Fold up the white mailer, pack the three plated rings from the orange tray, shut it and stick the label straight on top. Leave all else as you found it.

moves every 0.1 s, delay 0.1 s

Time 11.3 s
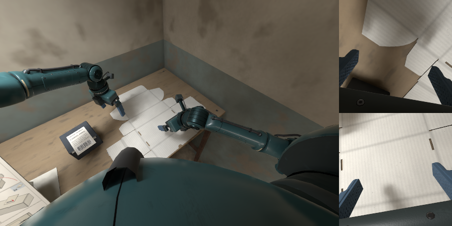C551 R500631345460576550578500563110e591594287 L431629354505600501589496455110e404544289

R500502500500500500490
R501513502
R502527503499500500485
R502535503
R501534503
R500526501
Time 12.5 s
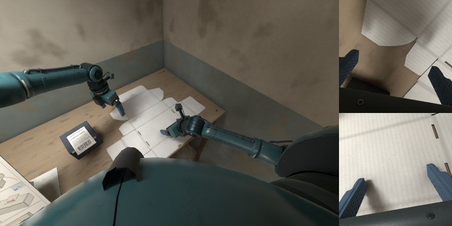C551 R500646347459575551578499563094e588597284 L431629355505600501589496455110e404544290

R498512481 L498505497
R497512473 L498505497500501500500
R496512470
R496512471496499499500
R496512470
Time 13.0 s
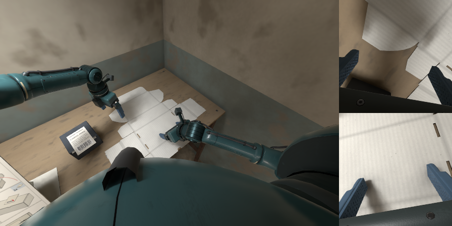C551 R499645339459575552578499563095e589600278 L431630353505600501589496454110e403544289

R496512470
R497512469
R497511471
R497511472 L499500500
hold
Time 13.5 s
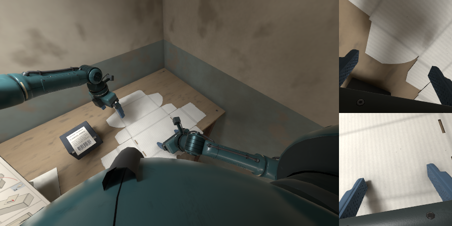C551 R497645328459574552578499563094e590602272 L431630353505600501589496454110e403544289

R500511491
R501511496
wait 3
R501511496
L500501502
hold
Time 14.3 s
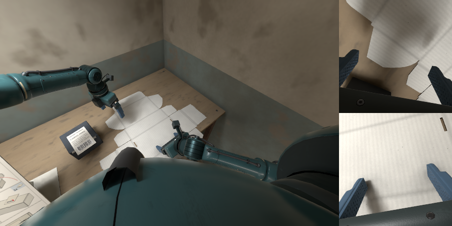C551 R496646326459575552578499563094e589602271 L431630353505600501589496454110e403544289

hold
hold
L500510503
L500522506500501500500
L501534509
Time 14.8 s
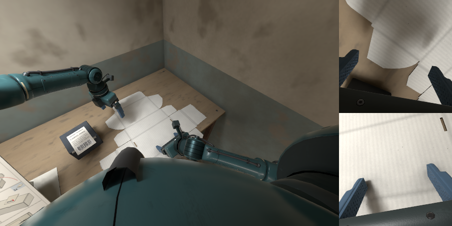C551 R496646326459575552578499563094e589602271 L431633354505600501589496454110e405547290

L501539511501501500500
L502533508501501500500
L501523504
L500513502
L500509501
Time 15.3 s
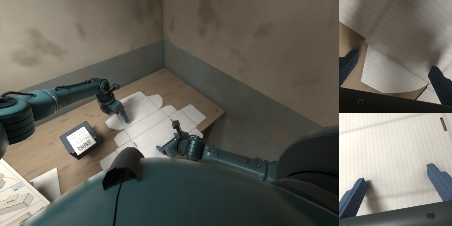C551 R496646326459575552578499563094e589602271 L431648357505600502588496452110e414559291

L500505501
hold
hold
L501502499
L502501498
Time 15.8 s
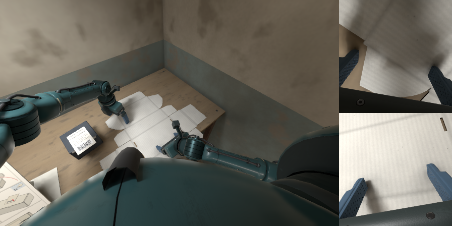C551 R496646326459575552578499563094e589602272 L431649358505600502588497452109e415559292

L505501496
L507501496
L505501497
hold
hold
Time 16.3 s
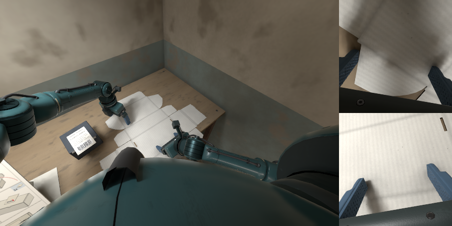C551 R496646326459575552578499563094e589602271 L433649356505600502588497452110e413558291

L502501499
L503501499
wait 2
L503497499495500502500
L503492499490500504500
L503488498488502506500
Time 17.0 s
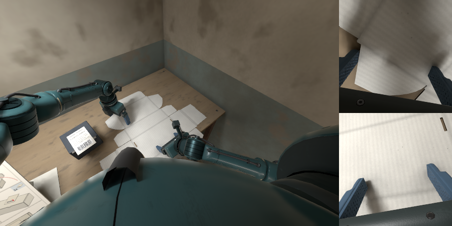C551 R497646326459575552577499563094e590602271 L433647356501600496588497452110e418558293

L503486496488505505500
L502483493492510503500
L501479491497514501500e481478501
L501474488500518499500e465468496
L502470485501519497500e462467493
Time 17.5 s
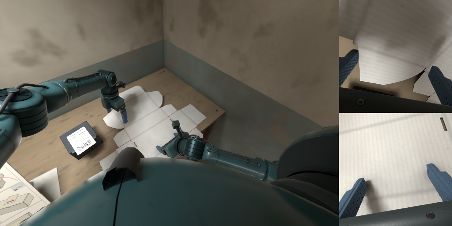C551 R497646326459575552577499563094e590602271 L432637353493599487577497437110e417551294

Re500499504 L505464482503519495500e459465488
L509460478504517494500
L515458474504511493500
L521460471504504493500
L524465467502501495500
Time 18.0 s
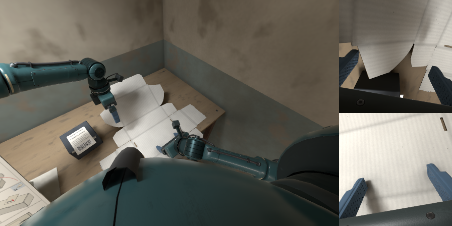C551 R497646326459575552577499564094e590601272 L437617342500600497561498421110e397534286

L525470463e484477486
L524477457e488480488
L524484452498500499495e489482488
L523495449500500500500e493488491
L524504449501500502484e498490496
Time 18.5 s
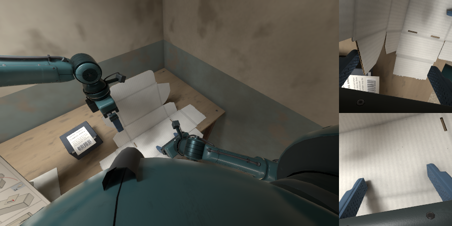C551 R496646326459575552577499564094e590602273 L449606320502600499561499421105e391524280

L525509453501500502500e503497502
L526511458500500501482e507502507
L527516461e513506512
L526520465499500500481
L524526469
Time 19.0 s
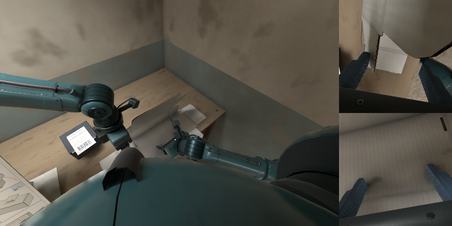C551 R496645326459575552577499564094e590601273 L462612298499600501561501421069e396525284

L521529474499500499482
L516529481
L511525487500500500490
L506518494
L501511498500501500495
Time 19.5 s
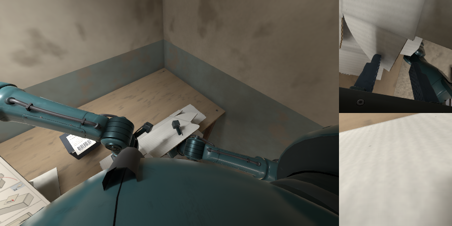C551 R496645326459575552577499564094e590601272 L470624288499600501561501421045e403534290

L495498506
L490485514499500499500
L483473524
L476467531
L472469537e480476482
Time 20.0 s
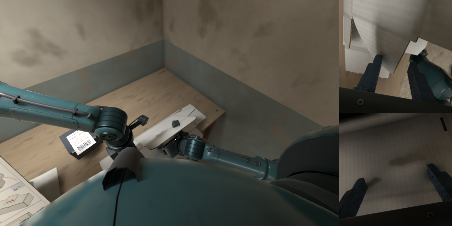C551 R496645326459575552577499564094e590601273 L463616296500600500561500421040e397528285

L469474540e483481483
L467482541
L466489539
L465496533
L464499524
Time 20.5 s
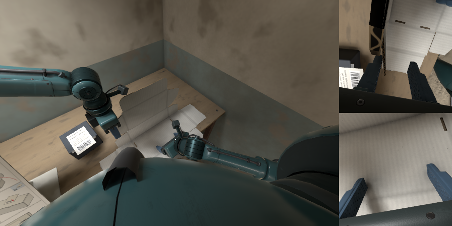C551 R496645326459575552577499564094e590601272 L446607316500600500561500421040e389524277

L465501511
L469501500e484498482
L481501497
L493501499
L499501501
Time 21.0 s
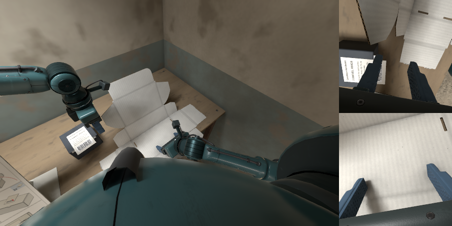C551 R497645326459575552577499564094e590601273 L434607318500600501561501421040e383524271

hold
hold
R502498499 L509503492
R504487501497499497503 L520506482
R507481503502490493500 L533509472
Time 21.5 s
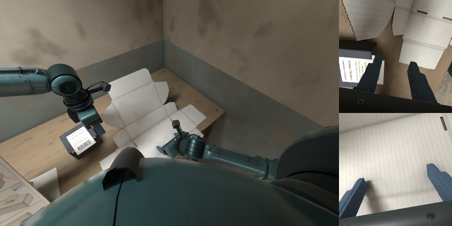C551 R497643325460577550577498564097e590601274 L438608314500600500561500421040e384524271

R510484500507481488500 L540512472500499500500
R513491498509475485500 L545517490e527508529
R514495498509474484504 L545521514e538512536
R514497498509474484500 L541522533e542515535
R513498497509474484500 L536525538
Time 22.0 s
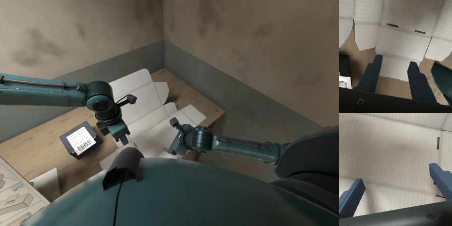C551 R503638325461580545541472587101e598590283 L459617314499600500562500421040e398529286

R513497497509474485500 L529534534
R513497497509474485504 L520545526
R514497497509474484500 L509553515
R514497497510474484503 L502554506e516533504
R513497497510474485500 L499544501
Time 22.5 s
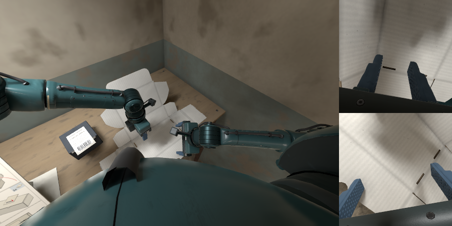C551 R510636323464584540488453587108e604581290 L469640325500600499562500422040e413546293

R513498498509474485500 L499531501
R512507498508477486500 L499520500
R510516499507481488500 L499513500
R503524503504488493500 L499512500
R497527508
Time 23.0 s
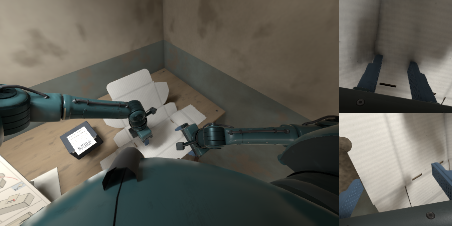C551 R515642324469587539447450569108e605577293 L469648326500600500562500421040e415551294

R494523509
R494516508
R496508505
R499503502500500500500
hold
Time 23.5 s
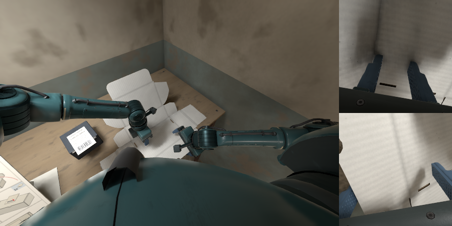C551 R513649326469587539447450568108e601580293 L469648326500600500562499421040e415551294

hold
hold
hold
R499501502
hold
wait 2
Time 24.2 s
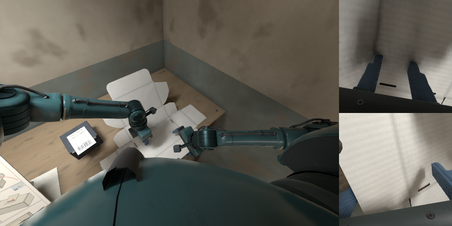C551 R513649326469587539447450568108e601580293 L469648326500600500562499421040e415551294

R499494500
R499487498500500500491
R500483499
R500483500499500499478
R498481502498500499500
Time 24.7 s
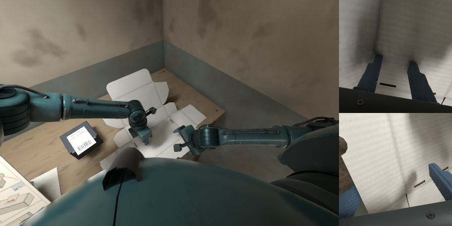C551 R514643325469587539446451568091e602578294 L468648326500600500562500422040e415551294

R496481504497500498481
R495483507495500496500
R492484510494500495480
R491486513493500494500
R489488514492500494481
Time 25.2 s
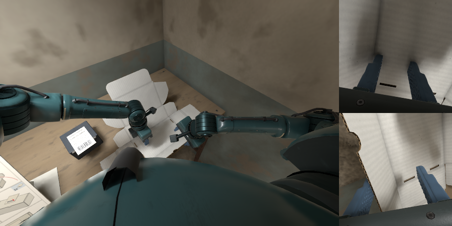C551 R511634328476592531443461572058e598576300 L469648326500600500562499422040e415551294

R489493516491500493500
R487497517489500492500
R484502521489500491500
R482506523489500491500
R484510522490500492500
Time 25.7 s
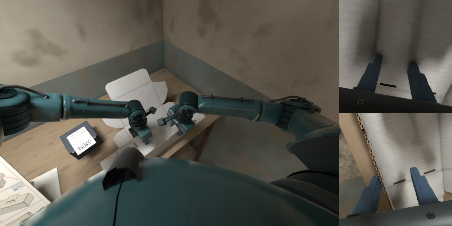C551 R505633336490599513439484578046e583576311 L469648326501600500562500422040e415551294

R486513519492500494500
R491511514495500496500
R496507507498500498500
R503497498
R511490488
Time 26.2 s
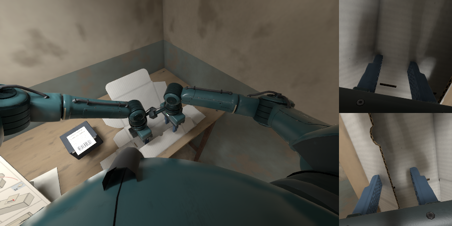C551 R502636339497600504438495579046e574577314 L469648326501600500562499422040e415551294

R518489479499500500500
R522493475498500499505
R525500480497500498500
R530507490497500497506
R538512504
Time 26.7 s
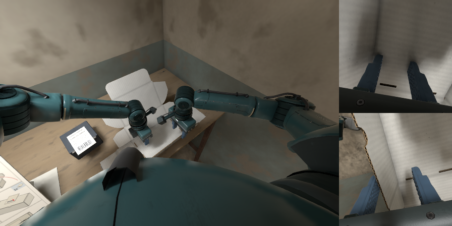C551 R514634330499600501438499579056e586575310 L469648326501600500562499422040e415551294

R544515514498500499500
R545516526
R539515530e519488493
R524509522
R509503510
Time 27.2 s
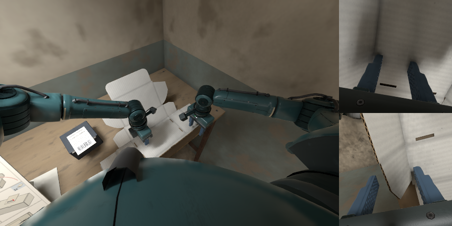C551 R533640340500600499438501579056e597570305 L469648326501600500562499422040e415551294

R500501502
hold
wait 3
R499501500
hold
hold
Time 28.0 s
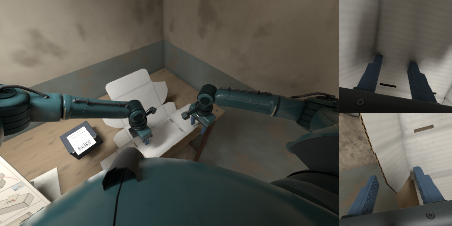C551 R533640340500600499438500579056e597570305 L469648326501600500562499422040e415551294

hold
R493502512500500500494
R485502522500499500489
R479499524
R477497520
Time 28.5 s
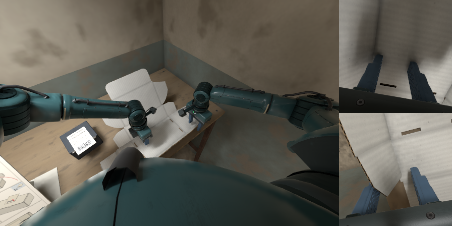C551 R528640346500600499438501578045e591571309 L469648326501600500562499422040e415551294

R473496515
R470494511
R469493505
R470495499
R471500493
